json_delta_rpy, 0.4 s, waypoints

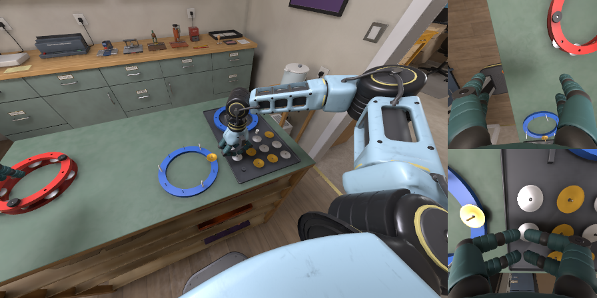R 441 -239 40, 0 0 -100, -6 -100 0, 4, tips 19 -10 109, 19 10 109, -19 9 109, -19 -9 109. L 437 343 199, 0 0 -100, 98 -21 0, 112, tips 19 66 131, 19 -66 131, -19 -66 131, -19 66 131. Base. Head -26 49. Camera 123 -34 496, 59 -29 -76, -44 -90 0

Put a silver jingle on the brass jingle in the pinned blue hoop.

{"right": {"position": {"x": -1.7, "y": -5.4, "z": -2.3}, "rotation": {"roll": 0.0, "pitch": 0.0, "yaw": -0.5}, "grip": 0.31, "thumb": {"thumb_x": 0.0, "thumb_y": -15.7, "thumb_z": 0.9}, "index": {"index_x": 0.0, "index_y": 15.5, "index_z": 1.0}, "middle": {"middle_x": 0.0, "middle_y": 16.7, "middle_z": 1.0}, "ring": {"ring_x": 0.0, "ring_y": -16.7, "ring_z": 1.0}}, "left": {"position": {"x": -0.2, "y": -0.2, "z": 0.2}}, "base": {"forward": -0.2, "left": -0.2, "turn_left": 0.0}}
